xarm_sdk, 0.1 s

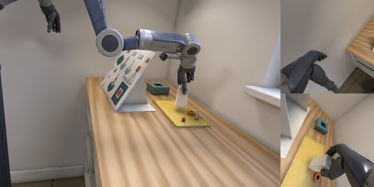R 465 -528 951, 8 -19 -98, 93 38 0, 41, tips 15 17 124, 24 73 125, 6 73 125, -10 40 58, -21 40 53. L 387 199 1131, 0 0 -100, -91 -42 0, 96, tips 15 12 123, 21 -106 124, 4 -106 125, -13 -107 122, -28 -104 102. Base. Camera -421 -699 1184, 88 38 -30, 43 -90 12
right.set_servo_cartesian([464.7, -528.4, 951.0, 180.0, 12.1, 112.2])
right.set_gripper_position(364)
right.move_thumb(15.2, 16.8, 124.3)
right.move_index(23.5, 72.8, 125.4)
right.move_middle(6.2, 73.0, 125.5)
right.move_ring(-9.5, 40.0, 57.9)
right.move_little(-21.5, 40.5, 52.7)
left.set_servo_cartesian([386.7, 198.5, 1131.3, 179.8, -0.2, -65.2])
left.set_gripper_position(850)
left.move_thumb(15.1, 12.0, 123.1)
left.move_index(21.1, -105.7, 124.2)
left.move_middle(4.0, -106.2, 125.3)
left.move_ring(-12.5, -106.9, 121.5)
left.move_little(-28.1, -104.4, 102.2)
base.move(0.0, 0.0, 0.0)

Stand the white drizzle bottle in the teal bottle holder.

right.set_servo_cartesian([474.8, -523.9, 986.2, 180.0, 12.0, 116.7])
right.set_gripper_position(236)
right.move_thumb(16.1, 32.8, 121.5)
right.move_index(22.7, 64.6, 123.7)
right.move_middle(5.9, 64.9, 122.5)
right.move_ring(-9.5, 40.6, 57.1)
right.move_little(-21.3, 40.8, 51.8)
left.set_servo_cartesian([386.8, 198.6, 1131.3, 179.8, -0.2, -65.2])
base.move(0.0, 0.1, 0.0)
